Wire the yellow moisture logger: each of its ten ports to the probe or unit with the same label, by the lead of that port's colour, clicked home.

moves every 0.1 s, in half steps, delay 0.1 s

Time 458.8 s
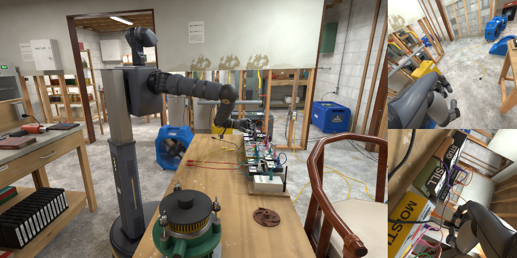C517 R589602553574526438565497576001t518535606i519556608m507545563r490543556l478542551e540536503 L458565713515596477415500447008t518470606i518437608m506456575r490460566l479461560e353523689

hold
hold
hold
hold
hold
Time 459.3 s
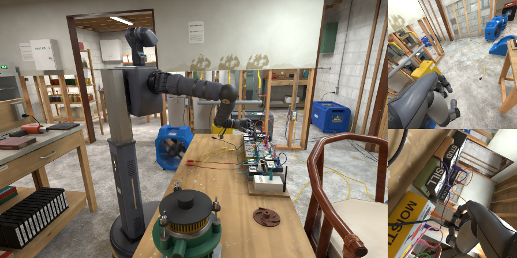C517 R589602553574526438565497576001t518535606i519556608m507545563r490543556l478542551e540536503 L458565713515596477415500447008t518470606i518437608m506456575r490460566l479461560e353523689

hold
hold
hold
R500506500
R499516502498498499500
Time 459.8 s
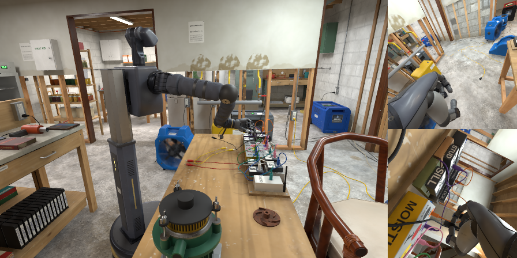C517 R589602553574526438565497576001t518535606i519556608m507545563r490543556l478542551e540536503 L458565713515596477415500447008t518470606i518437608m506456575r490460566l479461560e353523689

R501528502
R501538502
R499532502499500502500
R499520502
R500512500
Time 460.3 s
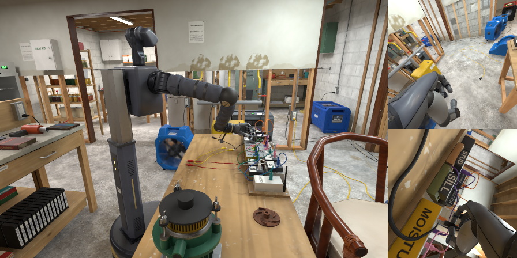C517 R590610553575525438564498577001t518535606i519556608m507545563r490543556l478542551e541540506 L458565713515596477415500447008t518470606i518437608m506456575r490460566l479461560e353523689

R500510500
R500510500
R500510500
Rt503508497i501492496
Rt503509496i501491495
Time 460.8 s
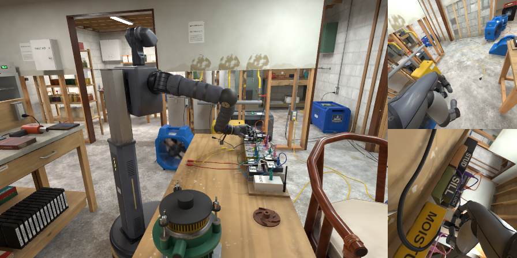C517 R590612553575525438564498577001t517535606i519556608m507545563r490543556l478542551e541542508 L458565713515596477415500447008t518470606i518437608m506456575r490460566l479461560e353523689

R501504498t503511495i502489494
Rt503513494i502488493
Rt503516491i501484489l501499500
R497506497t503523485i499477480r500500501l501499501
R499506498t505526482i506476480
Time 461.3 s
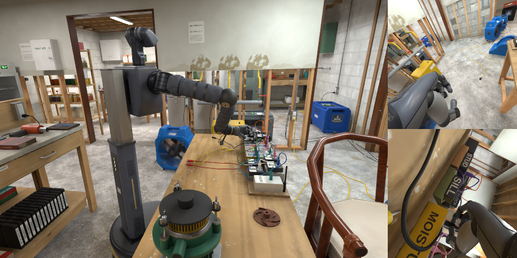C517 R590613553575525438564498577000t518535606i519555608m507545563r490543556l478542551e541542508 L458565713515596477415500447008t518470606i518437608m506456575r490460566l479461560e353523689

R499510496r500501500
R499514496t505526482
R499520498l500500499
R497524495
R499522496e501508511
